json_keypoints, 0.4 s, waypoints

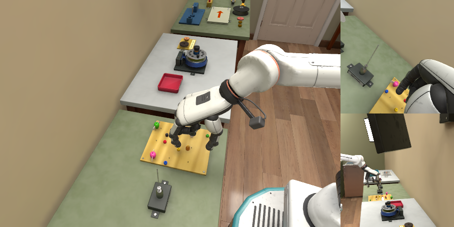R 533 43 849, 0 0 -100, 97 25 0, 47, tips 21 19 177, 21 113 178, 9 62 105, -14 57 94, -30 56 85. Camera 446 438 1373, 27 -66 -70, -93 -36 -1
{"arm": {"points": [533.0, 43.1, 969.0, 500.1, 34.2, 849.2, 565.0, 51.0, 848.9], "thumb": [21.5, 19.4, 176.6], "index": [21.4, 113.3, 178.2], "middle": [8.7, 62.1, 105.4], "ring": [-14.2, 57.2, 93.7], "little": [-30.1, 55.7, 84.6]}}

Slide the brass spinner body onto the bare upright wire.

{"arm": {"points": [536.8, 33.8, 954.0, 507.2, 28.7, 834.2, 565.2, 37.8, 833.9], "thumb": [22.0, 26.4, 166.1], "index": [22.5, 103.7, 161.1], "middle": [8.7, 62.1, 105.5], "ring": [-14.2, 57.3, 94.3], "little": [-30.2, 56.2, 83.2]}}
